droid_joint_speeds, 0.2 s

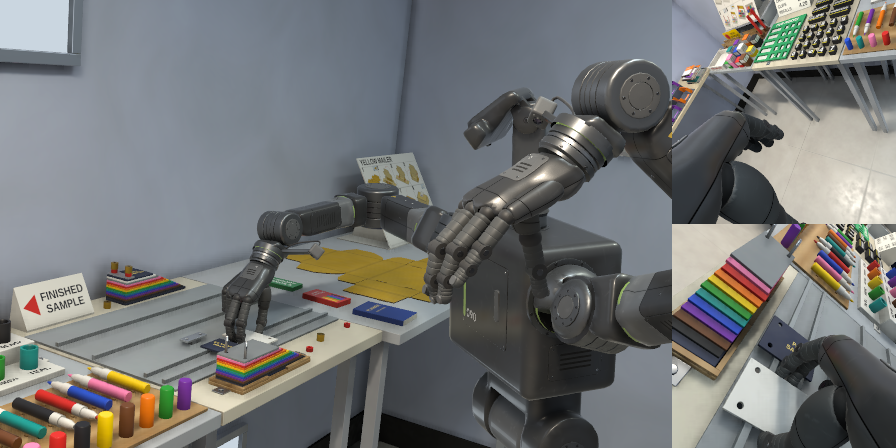R joints 119 86 -117 119 97 -48 -13, 418 -319 22, 0 1 -100, 74 67 0, 54, tips 15 12 125, 24 81 126, 7 81 125, -10 40 64, -21 39 58. L joints 19 112 24 88 110 -89 7, 380 494 355, 0 0 -100, -100 0 0, 96, tips 15 12 123, 21 -106 124, 4 -106 125, -13 -107 122, -28 -104 102. Torso joints 212. Base. Camera 788 1195 556, -32 -93 -19, -95 31 10

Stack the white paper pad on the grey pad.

[0.15, 0.03, 0.20, 0.08, -0.04, -0.28, 0.34, 0.60, 0.000, 0.011, -0.004, 0.000, -0.009, -0.005, 0.000, -0.009, -0.007, 0.000, 0.000, -0.008, 0.000, 0.000, 0.000, 0.00, 0.00, 0.00, 0.00, 0.00, 0.00, 0.00, 0.00, 0.000, 0.000, 0.000, 0.000, 0.000, 0.000, 0.000, 0.000, 0.000, 0.000, 0.000, 0.000, 0.000, 0.000, 0.000, 0.000, 0.000, 0.000, 0.00]
